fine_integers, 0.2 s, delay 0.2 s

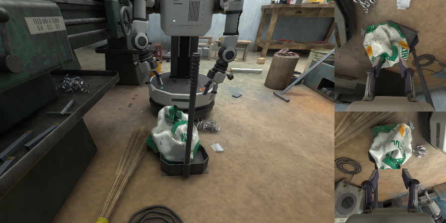R 530 -136 416, 3 31 -95, -87 48 13, 60. L 501 137 365, 9 -30 -95, 91 42 -5, 45. Camera 1303 -1 733, -85 -8 -52, -10 100 0
52999,-13578,41600,-14649,25489,3807,5999,50065,13666,36458,15520,24357,-3038,4530

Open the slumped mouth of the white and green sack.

53001,-13592,41594,-14648,25486,3811,5999,50502,11926,34912,11983,25973,-4023,5126
